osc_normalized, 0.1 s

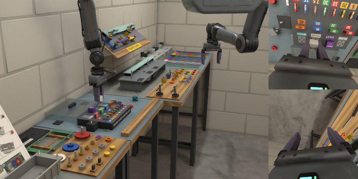R 504 -217 175, 0 0 -100, 0 100 0, 94. L 183 529 92, -1 -2 -100, -82 58 0, 27. Base. Camera -1393 677 610, 94 -20 -29, -21 -98 0

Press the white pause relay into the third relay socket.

[0.000, 0.000, 0.000, 0.000, 0.000, 0.000, -1.00, -0.003, 0.017, -0.041, 0.000, 0.000, 0.028, 1.00, 0.000, 0.000, 0.000]
